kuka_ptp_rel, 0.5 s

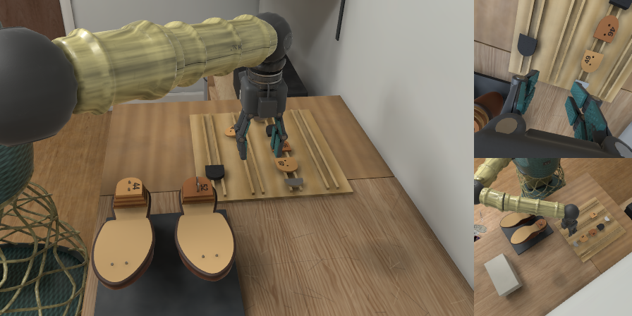R joints 120 33 64 102 -67 -78 -41, 734 -88 122, -1 0 -100, 98 19 -1, 60. Torso joints 443. Base. Camera 694 -889 655, -1 82 -58, 100 3 3

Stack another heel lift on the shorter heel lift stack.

PTP_REL {A1 -4.91, A2 -8.41, A3 -0.09, A4 -8.79, A5 -0.50, A6 2.57, A7 -1.22}
